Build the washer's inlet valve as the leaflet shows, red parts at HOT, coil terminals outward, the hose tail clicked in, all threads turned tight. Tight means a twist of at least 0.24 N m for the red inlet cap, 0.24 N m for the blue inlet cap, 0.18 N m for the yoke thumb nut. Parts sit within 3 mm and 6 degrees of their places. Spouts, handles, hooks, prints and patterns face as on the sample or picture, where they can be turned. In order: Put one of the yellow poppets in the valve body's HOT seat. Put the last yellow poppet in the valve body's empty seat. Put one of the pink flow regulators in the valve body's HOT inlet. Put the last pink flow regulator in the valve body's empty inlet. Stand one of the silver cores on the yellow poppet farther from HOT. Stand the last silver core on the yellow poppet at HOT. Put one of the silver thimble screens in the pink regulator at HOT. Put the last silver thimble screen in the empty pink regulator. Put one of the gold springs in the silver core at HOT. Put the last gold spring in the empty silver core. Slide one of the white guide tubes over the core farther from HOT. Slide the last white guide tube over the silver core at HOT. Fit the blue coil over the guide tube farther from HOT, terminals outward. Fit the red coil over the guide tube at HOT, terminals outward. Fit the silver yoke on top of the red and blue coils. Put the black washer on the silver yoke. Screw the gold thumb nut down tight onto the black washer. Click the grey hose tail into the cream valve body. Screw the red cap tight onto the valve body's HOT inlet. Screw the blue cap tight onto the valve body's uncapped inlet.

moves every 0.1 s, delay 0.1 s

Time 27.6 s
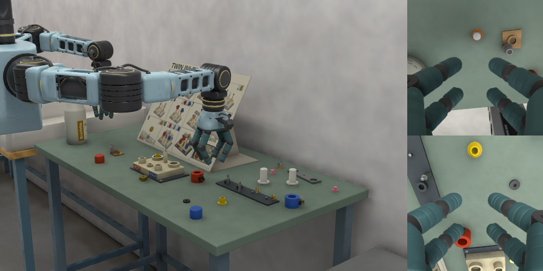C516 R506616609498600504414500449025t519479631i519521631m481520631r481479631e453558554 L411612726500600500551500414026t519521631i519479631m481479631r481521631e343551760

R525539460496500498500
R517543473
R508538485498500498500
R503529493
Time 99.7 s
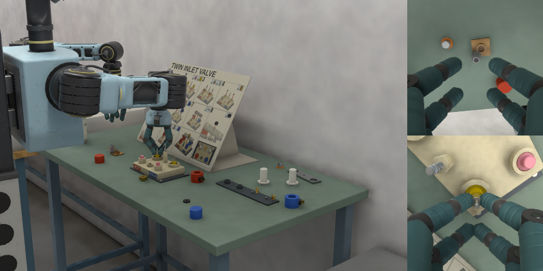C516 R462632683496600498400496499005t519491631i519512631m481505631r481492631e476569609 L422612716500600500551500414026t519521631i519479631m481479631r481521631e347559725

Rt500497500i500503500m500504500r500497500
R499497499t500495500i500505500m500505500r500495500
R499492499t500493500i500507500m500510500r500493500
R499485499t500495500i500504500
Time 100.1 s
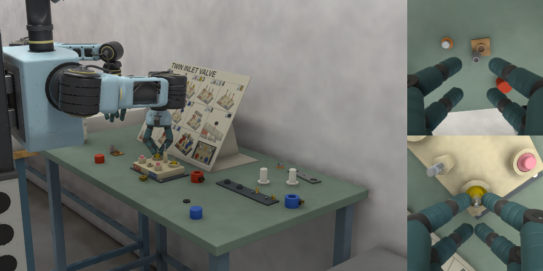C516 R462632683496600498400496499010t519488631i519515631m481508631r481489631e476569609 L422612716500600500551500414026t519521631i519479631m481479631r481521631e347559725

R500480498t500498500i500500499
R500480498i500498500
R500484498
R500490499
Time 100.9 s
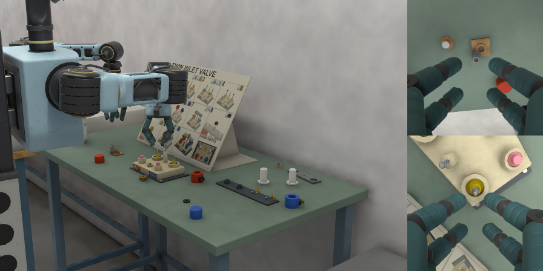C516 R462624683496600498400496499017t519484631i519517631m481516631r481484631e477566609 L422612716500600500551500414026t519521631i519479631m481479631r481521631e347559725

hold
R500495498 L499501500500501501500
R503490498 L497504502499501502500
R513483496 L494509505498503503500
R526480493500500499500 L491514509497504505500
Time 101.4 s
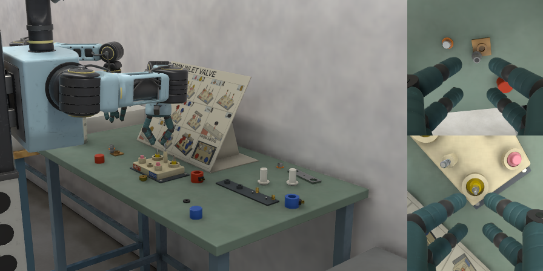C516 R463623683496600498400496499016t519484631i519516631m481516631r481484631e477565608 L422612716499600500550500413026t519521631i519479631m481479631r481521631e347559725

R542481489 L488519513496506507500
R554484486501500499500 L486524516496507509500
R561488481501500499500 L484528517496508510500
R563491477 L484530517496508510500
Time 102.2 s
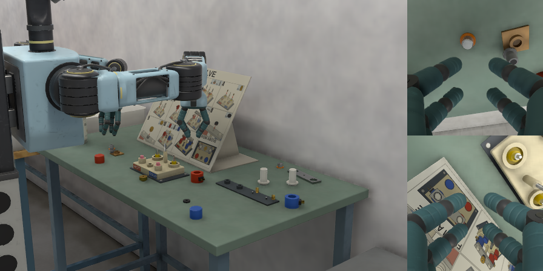C516 R493615673498600499400498499016t519484631i519516631m481516631r481484631e487561597 L414628725481598492538500407026t519521631i519479631m481479631r481521631e349561726

R549494461501500499500 L498511501
R542495465 L499505500
R531495472
R521496480500500499500
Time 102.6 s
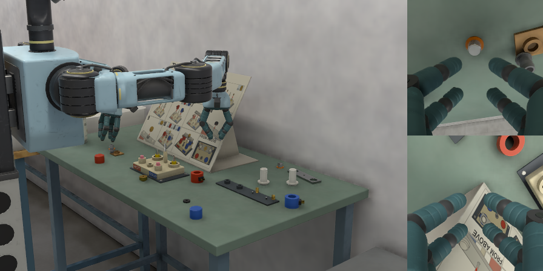C516 R510613661499600500400499499016t519484631i519516631m481516631r481484631e493560586 L413633727478597491535500407026t519521631i519479631m481479631r481521631e351562727

hold
R505499494
hold
hold
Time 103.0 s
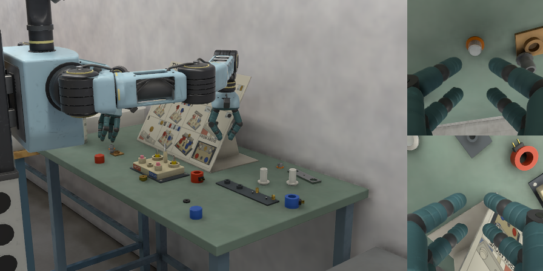C516 R515612656499600500400499499016t519484631i519516631m481516631r481484631e494560582 L413633727478597491535500406026t519521631i519479631m481479631r481521631e350562727

hold
L500502498
L499506498
L499513499
L499517499
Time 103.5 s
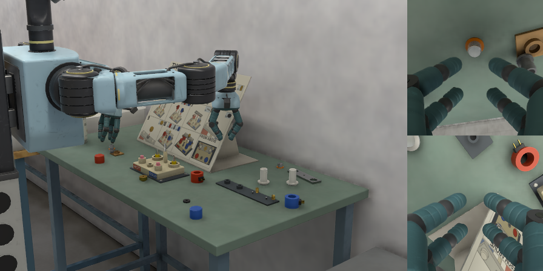C516 R516612656500600500400500499016t519484631i519516631m481516631r481484631e494560582 L413634727478597491535500407026t519521631i519479631m481479631r481521631e351562727

L500517499
L500514499
hold
hold
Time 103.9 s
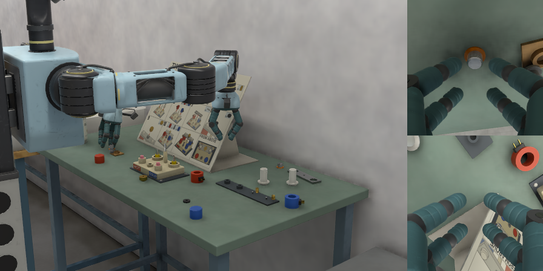C516 R516612656500600500400500499016t519484631i519516631m481516631r481484631e494560582 L413639727477597491535500407026t519521631i519479631m481479631r481521631e352563727

hold
hold
Lt500495500i500505500m500505500r500495500
hold
Li500505500m500505500r500495500
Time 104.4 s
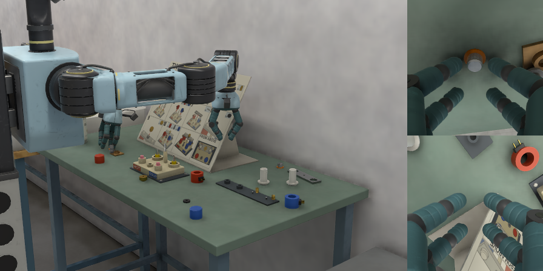C516 R516612656500600500400500499016t519484631i519516631m481516631r481484631e494560582 L413640727478597491535500406022t519519631i519481631m481481631r481519631e352563727

Lt500495500i500505500m500505500r500495500
Lt500495500i500505500m500505500r500495500
Lt500495500i500505500m500505500r500495500
Lt500501500i500501500m500505500r500495500
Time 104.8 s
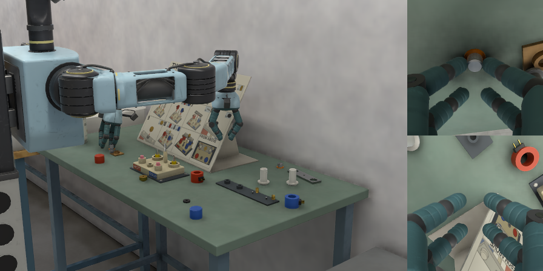C516 R516612656500600500400500499016t519484631i519516631m481516631r481484631e494560582 L413640727478597491535500407013t519514631i519485632m481487631r481514631e352563727

Lm500505500r500495500
Lm500505500r500495500
Lm500505500r500495500
Lt500498499i500504498m500502499r500498499
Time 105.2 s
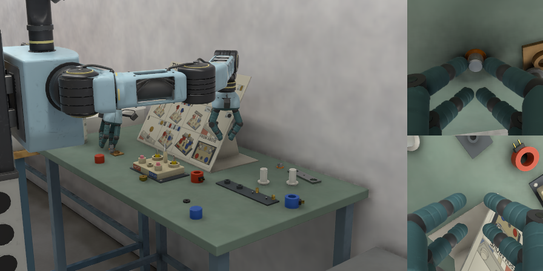C516 R516612656500600500400500499016t519484631i519516631m481516631r481484631e494560582 L413640727478597491535500407015t519516631i519485632m481492631r481508631e352563727

Lt500494498i500509497m500506497r500494497
Lt500493498i500510496m500507496r500493496
L499498499
L499495499
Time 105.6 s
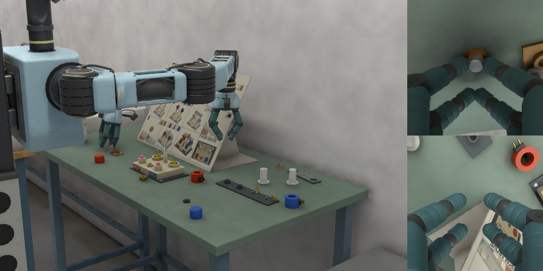C516 R516612656500600500400500499016t519484631i519516631m481516631r481484631e494560582 L413640727478597491535500407012t519514631i519487631m481494630r481506630e352563727

L500490499
L500485499
L500482499
L500482499
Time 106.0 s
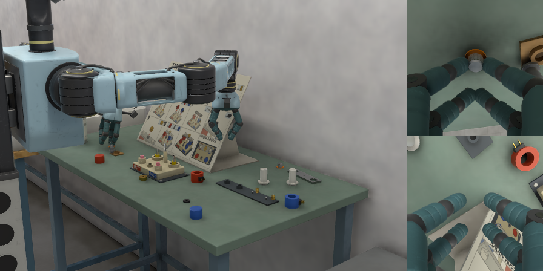C516 R516612656500600500400500499016t519484631i519516631m481516631r481484631e494560582 L413637727478597491535500406012t519514631i519487631m481494630r481506630e351563727

L499485499
L500489499
L500493498
hold
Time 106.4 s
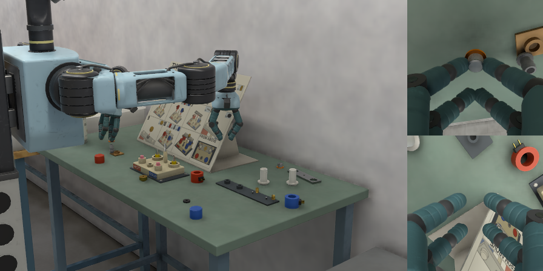C516 R516612656500600500400500499016t519484631i519516631m481516631r481484631e494560582 L413633727478597492535500406012t519514631i519487631m481494630r481506630e350562726

hold
hold
L499494499
L500489497
L505481490
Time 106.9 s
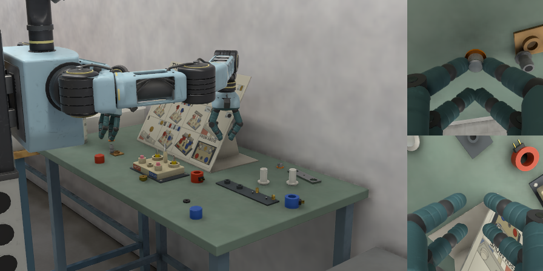C516 R516612656500600500400500499016t519484631i519516631m481516631r481484631e494560582 L413632727478597491535500406012t519514631i519487631m481494630r481506630e350562726

L511477480
L519477466
L526482454
L531488446e538491507
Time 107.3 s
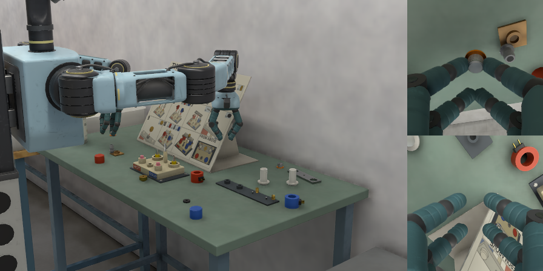C516 R516612656500600500400500499016t519484631i519516631m481516631r481484631e494560582 L415626722478597492535500406011t519514631i519487631m481494630r481506630e352561727

L533493443e545490507
L533496441e550491505
L533498440e554492502
L533499440
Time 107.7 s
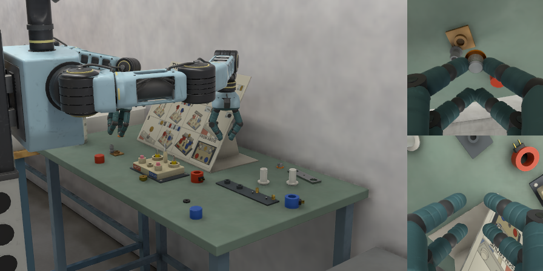C516 R516612656500600500400500499016t519484631i519516631m481516631r481484631e494559582 L426623705477597492535501406011t519514631i519487631m481494630r481506630e365558729

L533500440
L534500440499500499500
L533501441
L530502446
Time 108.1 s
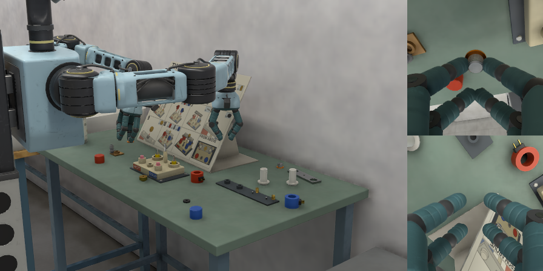C516 R516612656500600500400500499016t519484631i519516631m481516631r481484631e494560582 L435623689477597492535501406011t519514631i519487631m481494630r481506630e383557728

L526504453
L519506465
L513507476
L507505487
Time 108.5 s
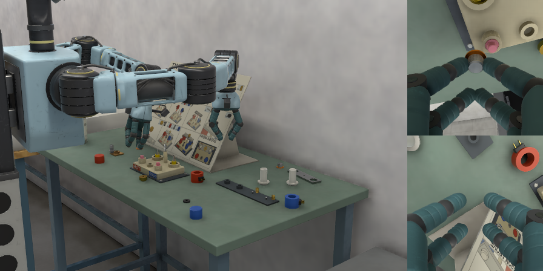C516 R516612656500600500400500499016t519484631i519516631m481516631r481484631e494559582 L444623672477597492535501406011t519514631i519487631m481494630r481506630e399557723

L502503493500500499500
L500501497
hold
hold
